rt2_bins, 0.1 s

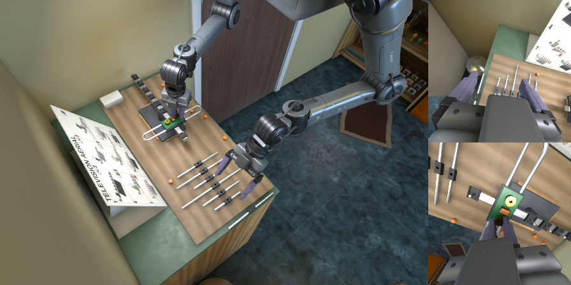R 355 -69 139, 0 0 -100, 65 -76 0, 18. L 372 298 207, 63 11 -76, 17 -98 0, 94. Base. Camera 624 539 967, -32 -43 -84, -84 54 4

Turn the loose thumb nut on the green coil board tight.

0 128 128 128 128 128 106 254 128 128 128 128 128 128 0 128 128 128
